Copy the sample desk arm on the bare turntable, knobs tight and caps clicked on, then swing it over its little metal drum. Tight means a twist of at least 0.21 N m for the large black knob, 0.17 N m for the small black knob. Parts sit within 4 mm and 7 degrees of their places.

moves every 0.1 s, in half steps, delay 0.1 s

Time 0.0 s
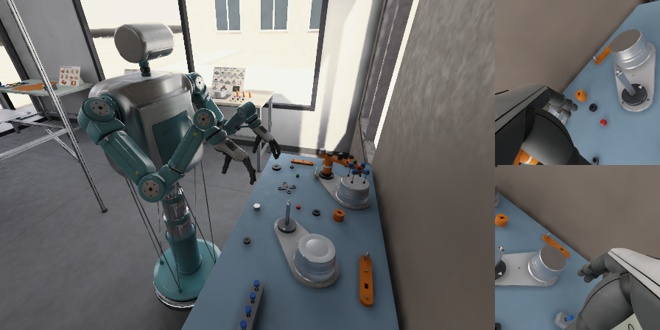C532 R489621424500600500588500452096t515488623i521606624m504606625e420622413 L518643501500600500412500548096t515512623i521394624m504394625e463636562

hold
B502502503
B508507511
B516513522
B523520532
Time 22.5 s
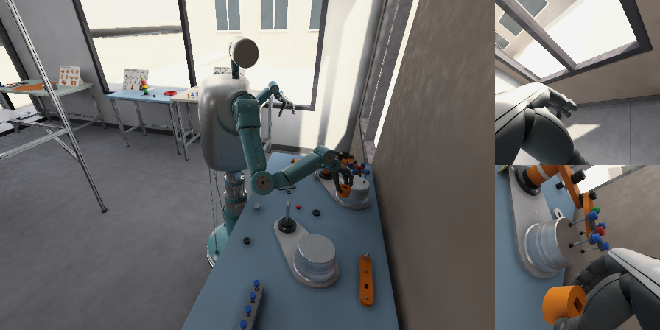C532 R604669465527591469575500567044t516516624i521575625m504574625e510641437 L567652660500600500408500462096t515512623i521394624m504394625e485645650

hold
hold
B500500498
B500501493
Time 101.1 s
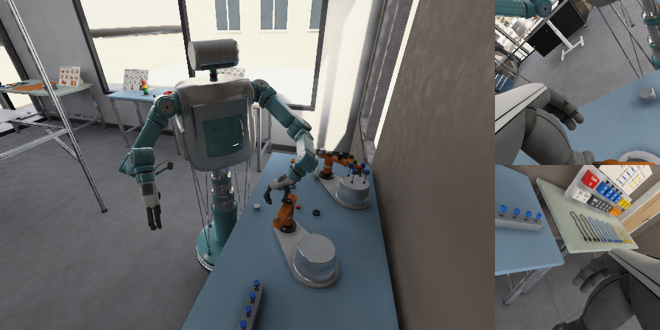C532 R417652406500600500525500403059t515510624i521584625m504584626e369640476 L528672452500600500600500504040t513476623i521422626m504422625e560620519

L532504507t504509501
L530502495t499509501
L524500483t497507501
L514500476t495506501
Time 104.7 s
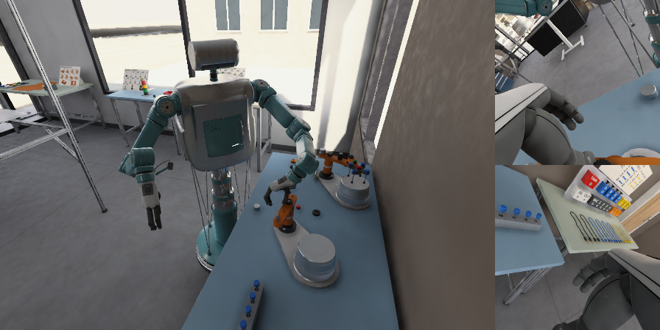C532 R417652406500600500525500403059t515510624i521584625m504584626e369640476 L528673450500600500600500504040t513477624i521422626m504422625e559620517

L528502516t504507500
L532502507t502509501
L531502496t498510501
L529502483t495511501
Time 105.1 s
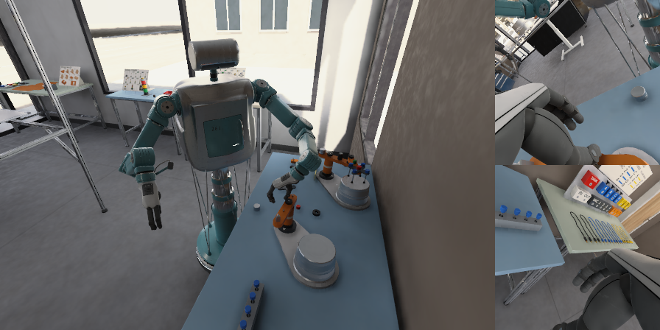C532 R417652406500600500525500403059t515510624i521584625m504584626e369640476 L532673454500600500600500505040t522476623i521422626m504422625e562621521

L521500477t494509501
L516498477t492507500
L515498487t491503500
L519496503t495500500
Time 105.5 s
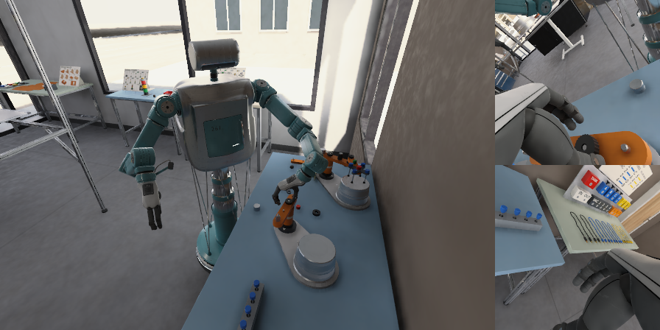C532 R417652406500600500525500403059t515510624i521584625m504584626e369640476 L537673451500600500600500506051t519488625i521422626m504422625e560618517

L515498510t499497500
L508500506t501496500
Lt502496500
hold
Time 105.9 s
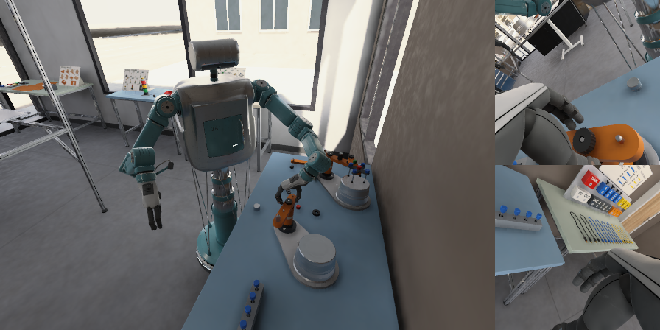C532 R417652406500600500525500403059t515510624i521584625m504584626e369640476 L540673451500600500600500505051t513488624i521422626m504422625e561618518

hold
L500498500t500495500i500506500m500505500
L500496500500496500500
L500496500500476500500t500495500i500506500m500505500e523502525
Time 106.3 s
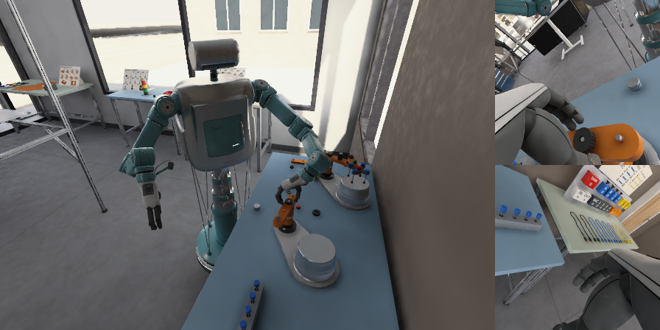C532 R417652406500600500525500403059t515510624i521584625m504584626e369640476 L540672451500600500600500505044t515483624i521424626m504424625e561618518

L502498501500452500500t500496500m500503500
L502500501500432500500t501494499i500505499
L500500500500422500500t500499500i500501500
L498500499500420500500t500496499i500503499m500502499
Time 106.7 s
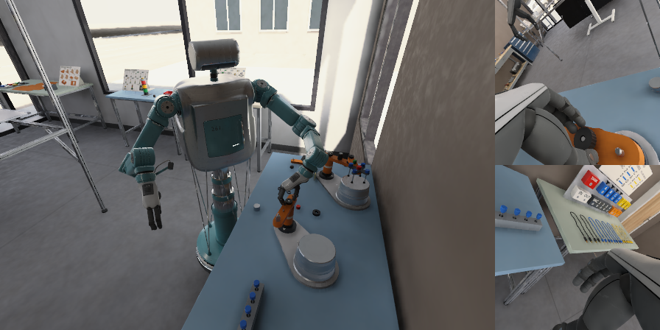C532 R417652406500600500525500403059t515510624i521584625m504584626e369640476 L540672451501600501594499535035t515478624i521429626m504428625e567620526

L498500499499426502500t500501500i500498500m500501500
L498500499497438501500
L500498500499452502500
L500500500499472502500
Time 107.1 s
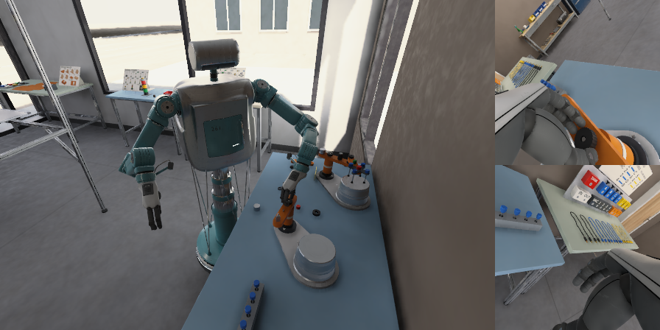C532 R417652406500600500525500403059t515510624i521584625m504584626e369640476 L540672450500600500560500580033t515477624i521429625m504429625e572623537

hold
hold
hold
L503504499t500496500i500504500m500505500
L504508497503500499500
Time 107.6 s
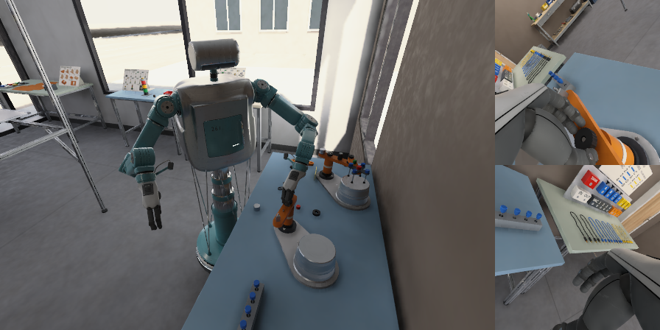C532 R417652406500600500525500403059t515510624i521584625m504584626e369640476 L540672450500600500553500585034t515478624i521429625m504429625e573624539

Li500504500m500505500
Lt500502500i500499500m500505500
L500502500i500499500m500505500
Lt500501500i500501500m500499500
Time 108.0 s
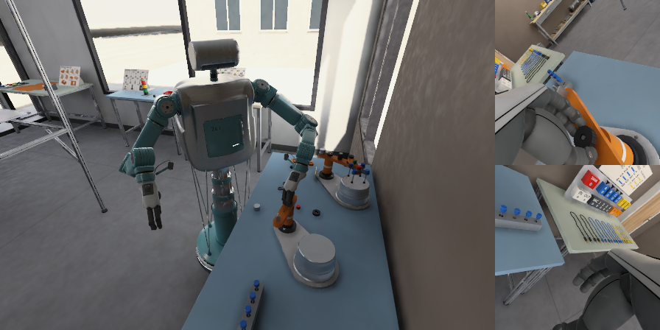C532 R417652406500600500525500403059t515510624i521584625m504584626e369640476 L541673450500600501553499585027t515475624i521432625m504434625e572624538

Lt501488498i500508498m500503498
L502500501500502500500t501480495i499513496m500505497
L500500500500518500500t501483496i499511497m500505498
L500500500500536500500t501482495i499512497m500506498
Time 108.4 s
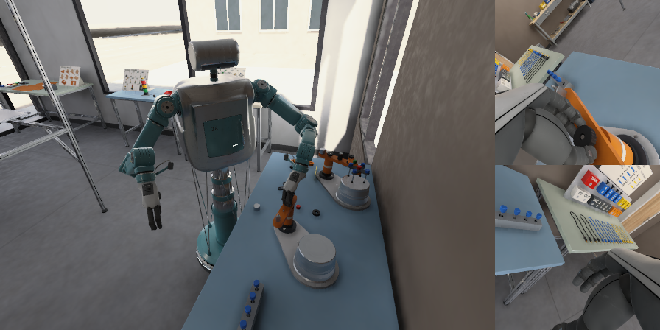C532 R417652406500600500525500403059t515510624i521584625m504584626e369640476 L541673450500600501555499584024t516473624i521433625m504436625e572624538

L500500500500554500500t501479494i500515496m501507498
L500500500500568500500
L498500499500578500500
L497500501500582500500
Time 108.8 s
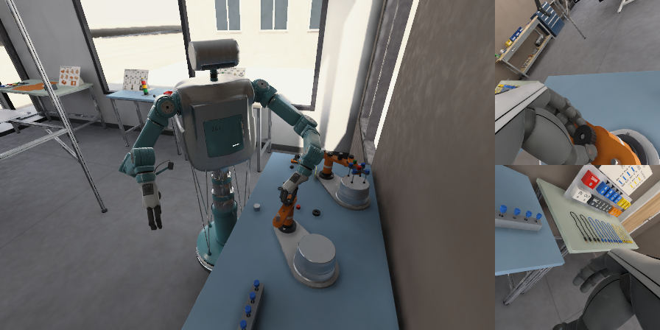C532 R417652406500600500525500403059t515510624i521584625m504584626e369640476 L541673450500600501584499554023t517473624i522433625m504436625e570622532

L497500501500576500500
L497500501500562500500t499478493i499515495m500507497
L499500502500538500500t499474491i499517494m500508497
Lt499471489i499519493m500508496
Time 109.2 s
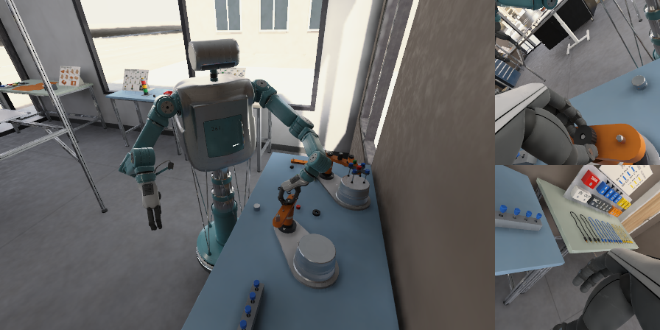C532 R417652405500600500525500403059t515510624i521584625m504584626e369640476 L540673450500600500600500508023t518473624i521434625m504437625e562618519

Lt500470488i499520493m501509496
hold
L499498502t499477492i499515495m501507497
L498496504t499492498i500505499m500502499
L499492506499496497500t500501500i500499500m499500500
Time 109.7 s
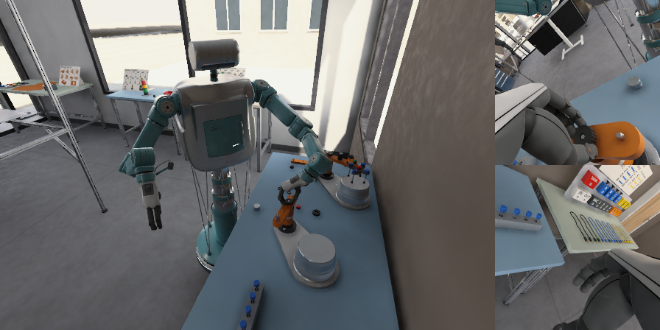C532 R417652405500600500525500403059t515510624i521584625m504584626e369640476 L540673450500600500600500505023t518473624i521434625m504437625e561617517

L499492506499476497500t500501500i500499500m500499500
L498496504500454500500t500501500i500498500m500498500e535512546
L499500502500434500500t500501500i500497500m500498500
L500500500500424500500t501502500m500498499
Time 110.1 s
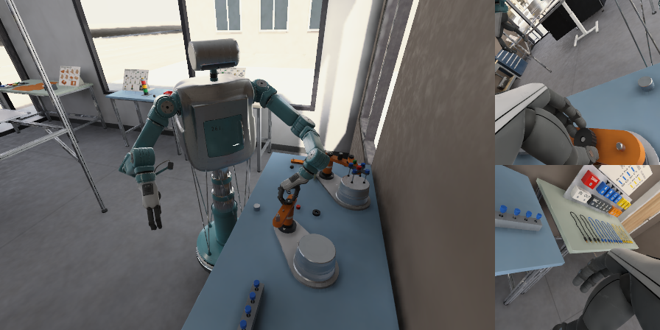C532 R417652406500600500525500403059t515510624i521584625m504584626e369640476 L540672451501600500598499521027t517476624i521432625m503434625e565619522

L500498500497430501500i500499500m500498499
L500498500497446501500
L500500500499470502500
Lt499500500m500498500
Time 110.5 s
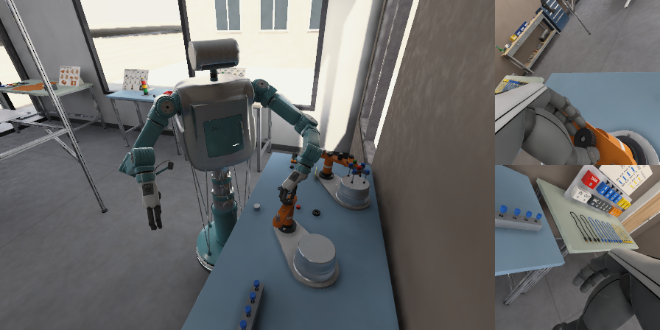C532 R417652406500600500525500403059t515510624i521584625m504584626e369640476 L540672451501600500575499566031t518477624i521430625m503432624e571622534

Li500499500m501497501
Lt498500500
Lt498497500i500502500m501501501
L502502496t498495500i500504500m500504500
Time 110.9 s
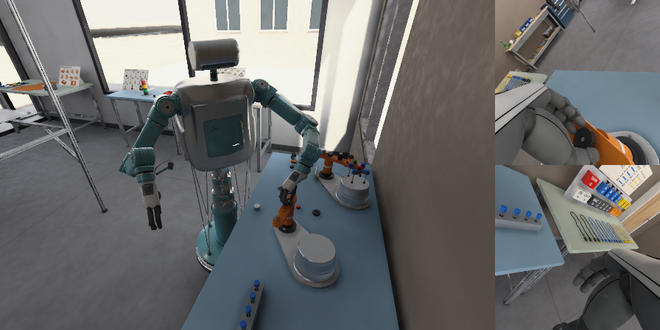C532 R417652406500600500525500403059t515510624i521584625m504584626e369640476 L540672451500600500574500568033t516478624i522430625m504429625e572622535

L503506495m500505500
Lt500499500i500504500m500505500
Lt500501500i500499500m500505500
L501502498m500505500
Lt500493498i499504499m500501499
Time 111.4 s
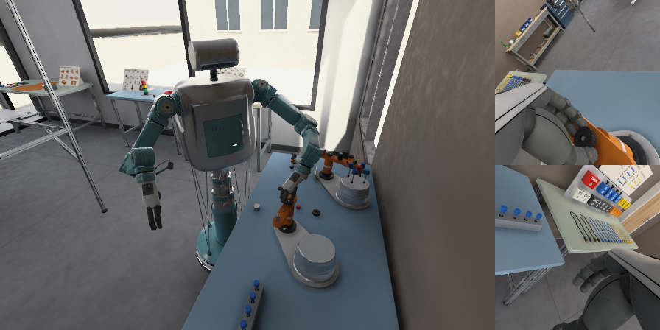C532 R417652406500600500525500403059t515510624i521584625m504584626e369640476 L540673450500600500574500568027t515476625i522433625m504435625e571622534

Lt501480495i499512497m500504498
L502502501498502499500t501479495i499513497
L500500500498520499500t502477493i499514496m500506497
L500500500500540500500t502475492i499516495m501507497
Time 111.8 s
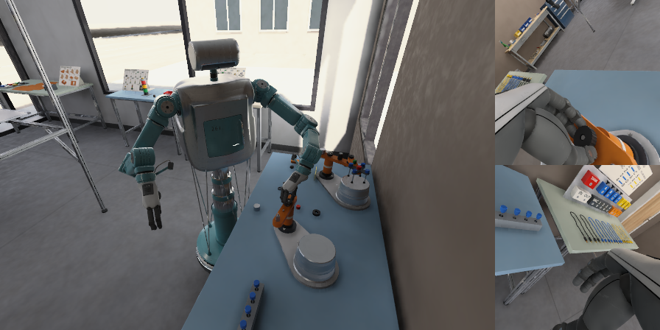C532 R417652406500600500525500403059t515510624i521584625m504584626e369640476 L540673450500600500574500567024t516474624i521433625m504436625e571622534

L499502497500562500500t502474491i499518494m501508497
L498500499500574500500t500473490i500520493m501508497
L497500501500572500500t498470488i500522492m501508496
L497500501500562500500t496469488m501508497
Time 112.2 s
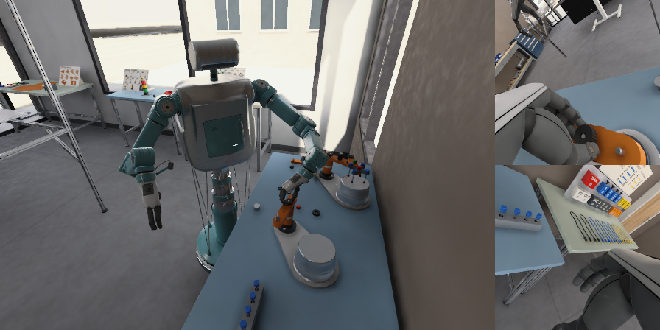C532 R417652406500600500525500403059t515510624i521584625m504584626e369640476 L541673450500600499592500540022t520473624i521433625m504437624e566620525

L496500503501538498500
Lt495470488
hold
hold
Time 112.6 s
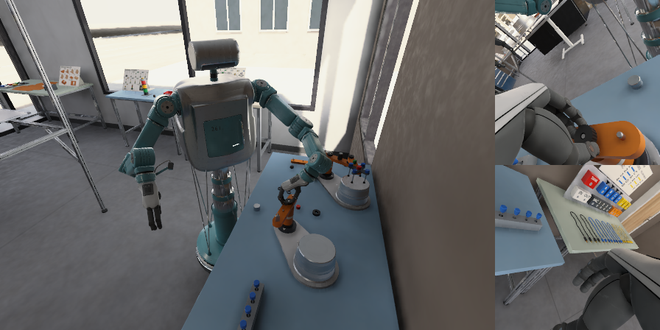C532 R417652405500600500525500403059t515510624i521584625m504584626e369640476 L541673450500600499600500506022t520472624i522434625m504438624e561617517

L497496505t497484495i499511497m500504498
L496492507500498500500t500501500i500501500m500501500
L496494507500478500500i500499500m500499500
L497494505500454500500t500501500i500498500m501498500e535512546
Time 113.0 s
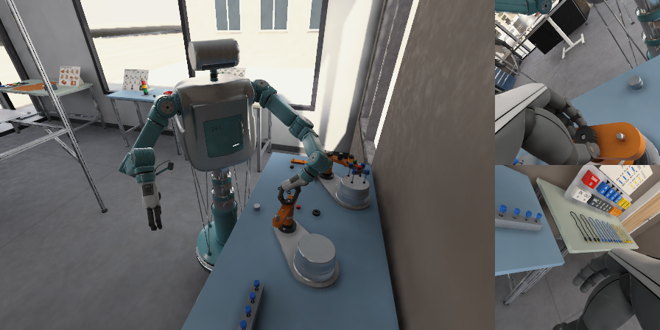C532 R417652405500600500525500403059t515510624i521584625m504584626e369640476 L540672450500600499600500508025t520475624i522433625m503437625e561617518

L500496504500434500500t500500499i500497500m500498500
L500500500500424500500t501501499i500497500m500498499
L500500500499430502500t498503500i500497500m500495499
L498500499499444502500t497503501i499498500m501494500
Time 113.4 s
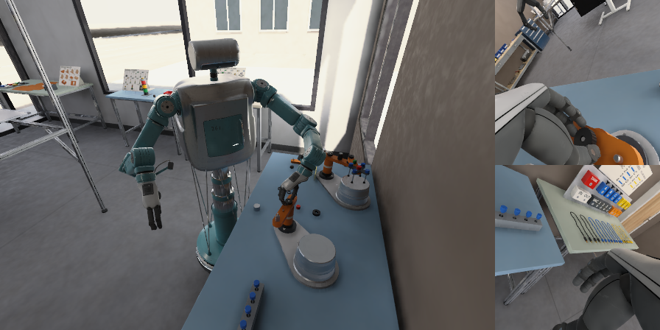C532 R417652406500600500525500403059t515510624i521584625m504584626e369640476 L540672450501600500585499552029t520476624i522430625m504433625e569620529

L498500499499468502500t496502501i499499500m501496501
Lt497500500
hold
hold
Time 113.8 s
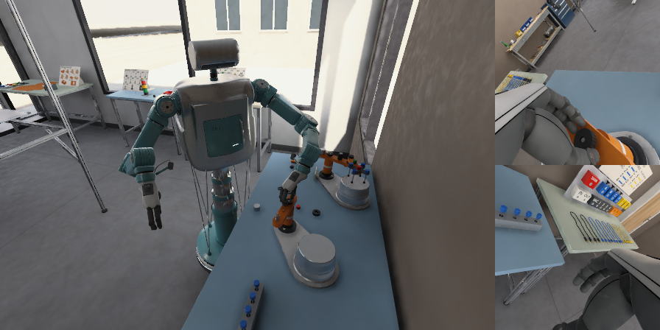C532 R417652406500600500525500403059t515510624i521584625m504584626e369640476 L540672450500600500573500568034t516478624i521429625m505428626e571622535

L503502499t499495500i500505500m500505500
L505504498
L504504497i500505500m500506500
Lt499501500i500501500m500506500
Lm500506500
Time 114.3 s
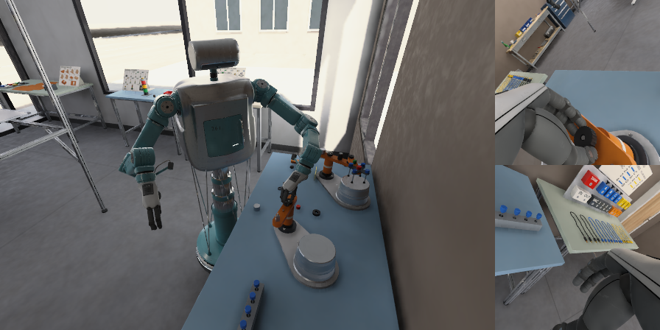C532 R417652406500600500525500403059t515510624i521584625m504584626e369640476 L540673450500600500574500568028t516475624i521432625m505433626e571622534

L502502501t500493499i500504499m500502499
Lt501480495i499512497m500504497
L502502501500502500500t502474492i499516495m500506496
L500502500500520500500m500507497
L501502498500540500500i499517495m500508497
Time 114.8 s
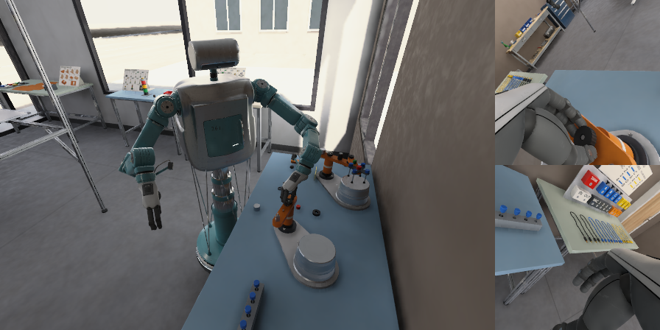C532 R417652406500600500525500403059t515510624i521584625m504584626e369640476 L541673450500600500574500567024t516473624i521433625m504435625e571622534

L500502500500562500500t501475492i499518494m500509497
L497502501500574500500t499472490i499521493m501509497
L497502501500574500500t498469488i499523492m501509497
L496500503501562498500t497468487i500524491
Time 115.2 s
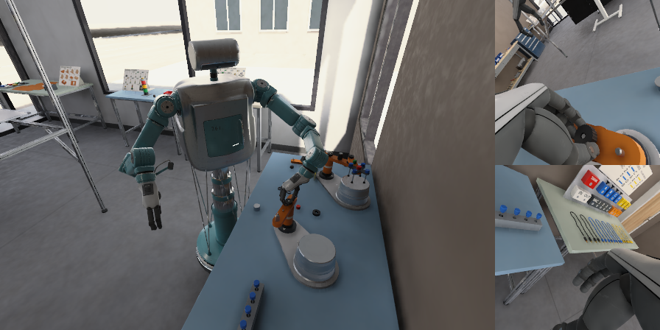C532 R417652405500600500525500403059t515510624i521584625m504584626e369640476 L541673450500600499594500534022t520473624i520433625m503438625e566620525

L497500505501538498500t496468487
Lt494469487
hold
hold
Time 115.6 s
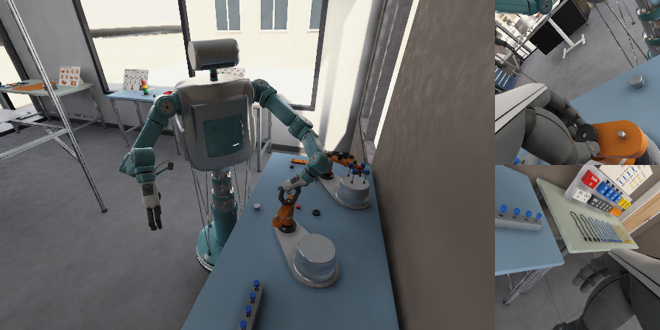C532 R417652405500600500525500403059t515510624i521584625m504584626e369640476 L541673449500600499600500506021t521472624i521433625m504439624e561617517

Lt496484495i500513496m500503498
L498498508t500501500i500501500m500501500
Li500499500m500499500
L499494506t500501500i500498500m500498500
L497476505t500501500i500498500m500498500
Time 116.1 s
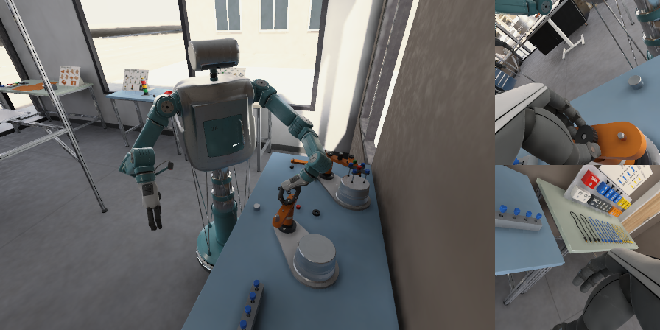C532 R417652405500600500525500403059t515510624i521584625m504584626e369640476 L540673450500600499600500505025t521475624i521432626m503438625e561617517

L494456508503498499500t500502500i500497500m500498500
L478454522504478500500t498507500i500492500m501490500e539494538
L460466540508456502500t496512500i500488500m501485500
L450488551511442505500t495511500m501486500
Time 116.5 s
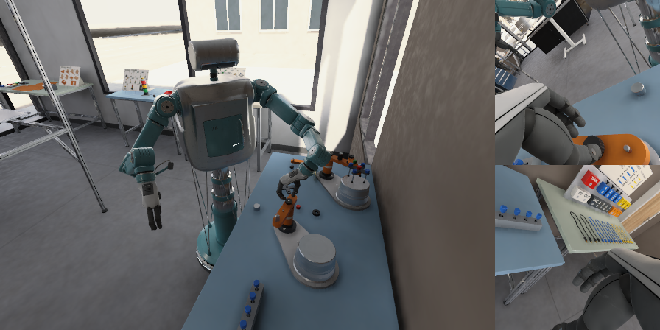C532 R417652406500600500525500403059t515510624i521584625m504584626e369640476 L539666451500600500600500507029t521476624i521429626m503435625e565615521

L447504552513436506500i500495500
L446524554513434509500
L443540556512436508500t499501500
L445556557509438509500t499500500m500499500
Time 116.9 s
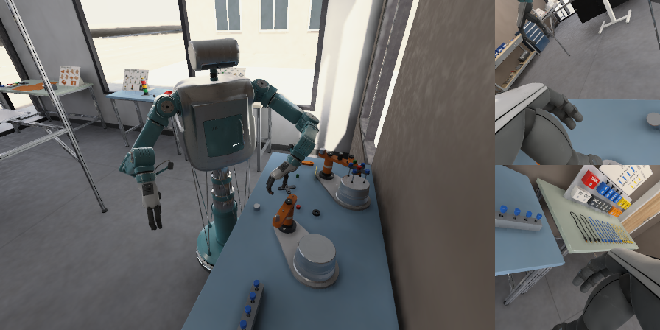C532 R417652406500600500525500403059t515510624i521584625m504584626e369640476 L529665462497600507588500548053t516487624i521418626m504420625e573621537

L448568555508440511500
L452578552507442513500
L454580548505444512500
L458584544504450509500
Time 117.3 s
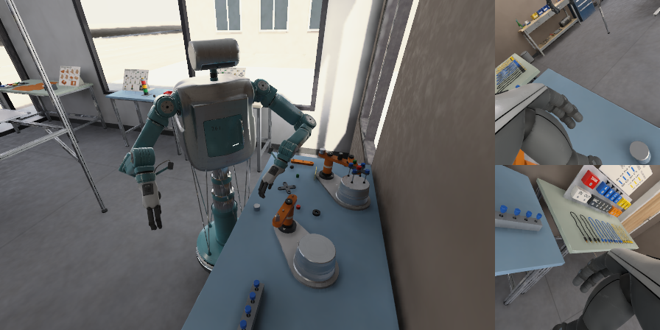C532 R417652406500600500525500403059t515510624i521584625m504584626e369640476 L516679475484598510554500584054t515488624i521418626m504419625e573629552

L463584538503460508500
L473574527502474505500
L485558517501484503500
L494534508
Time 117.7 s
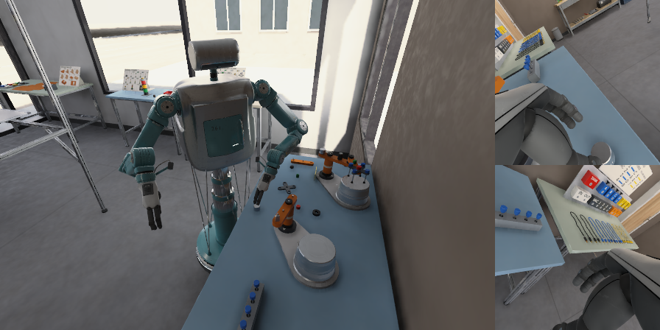C532 R417652406500600500525500403059t515510624i521584625m504584626e369640476 L508696483476597507527500596054t515488624i521418626m504419625e566640563

L499512502500498500500
hold
hold
hold
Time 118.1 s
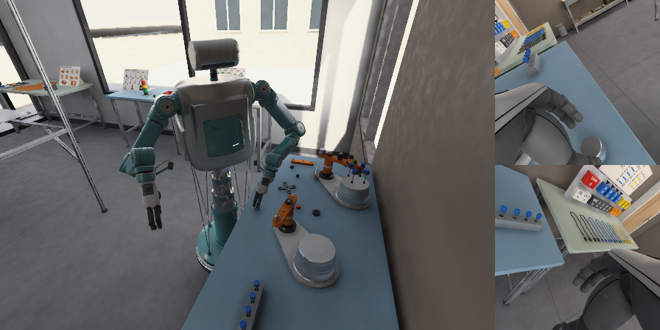C532 R417652406500600500525500403059t515510624i521584625m504584626e369640476 L507701484475597506524500597054t515488624i521418626m504419625e564642564

hold
hold
L501500498
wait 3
L500512500t500495500i500505500m500505500
L499524502
L497534501t500495500i500505500m500505500
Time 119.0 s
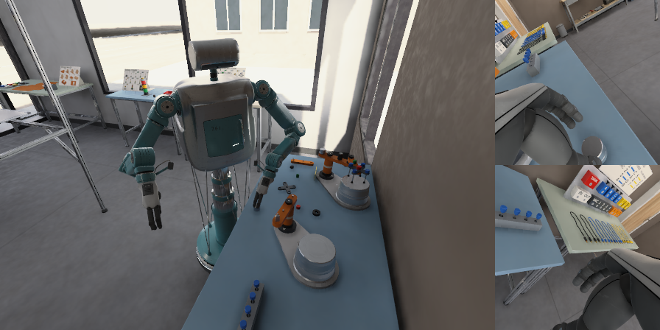C532 R417652406500600500525500403059t515510624i521584625m504584626e369640476 L507701483475597506524500597053t515487624i521419626m504419625e564642564

L497534501500498500500t500496500i501506500m500505500
L499530502t500496500i501506500m500505500
L499520502t500496500i500506500m500505500
L500510500t500496500i500506500m500505500
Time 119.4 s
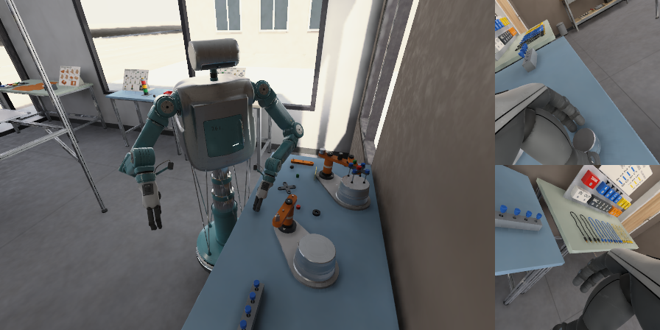C532 R417652406500600500525500403059t515510624i521584625m504584626e369640476 L507708484475597506524500597039t516481624i521427626m504426625e562644564

Lt499496500i500507500m500505500
Lt499496500i500507500m500505500
Lt500495500i500502500m500505500
Lt500500499m500505500
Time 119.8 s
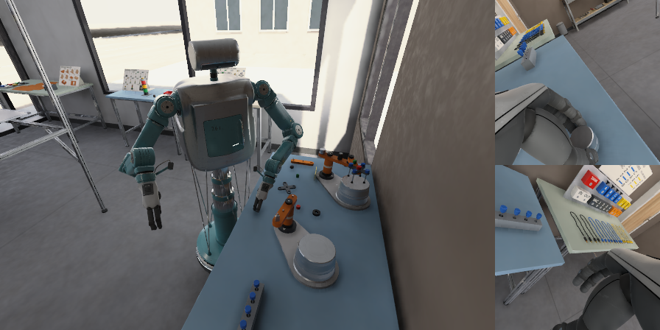C532 R417652406500600500525500403059t515510624i521584625m504584626e369640476 L507709484475597506524500597030t515478625i521433626m504432625e561644564

Lt501494498i500507498m500501499
Lt501484496i499513496m500504498
Lt502480496i499514496m500504498
L500496500t502480495
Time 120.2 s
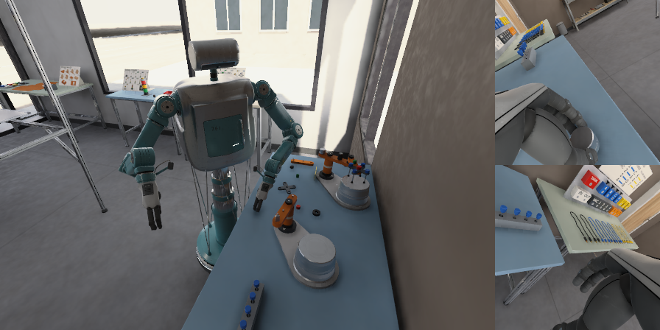C532 R417652406500600500525500403059t515510624i521584625m504584626e369640476 L507709484475597506524500597028t515477624i522435626m504434625e561644564

L504476497i499514496m500505498
L507452495500496500500t502481495
L519428489500490500500i499515495
L530412484500484500500t502479494i499516495m500506498e530474499
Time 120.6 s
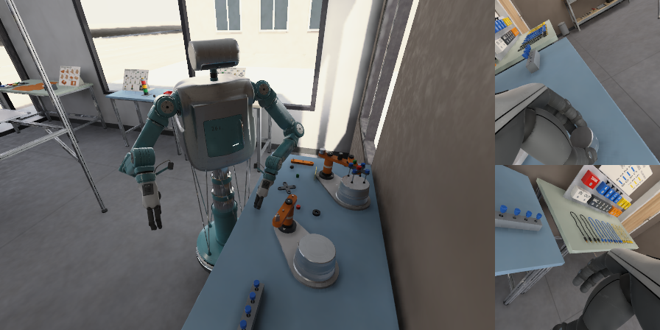C532 R417652406500600500525500403059t515510624i521584625m504584626e369640476 L508703483475597506522500598026t515476624i521435626m504434625e563643565

L538406479500482500500t502477493i499517494m500507497
L541408476500480500500t503475493i499518494
L544412475500476500500
L546414474500472500500
